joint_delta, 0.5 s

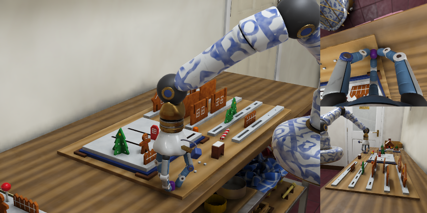R joints -62 55 -47 97 50 52 -27, 485 246 810, -1 1 -100, 93 36 -1, 20, tips 0 -18 147, 16 9 147, -15 9 147. Torso joints 513. Camera 314 1274 1397, 18 -92 -34, -98 -20 1

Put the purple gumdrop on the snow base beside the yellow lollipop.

R500500501501501498499480t500506497i492495496m507496497
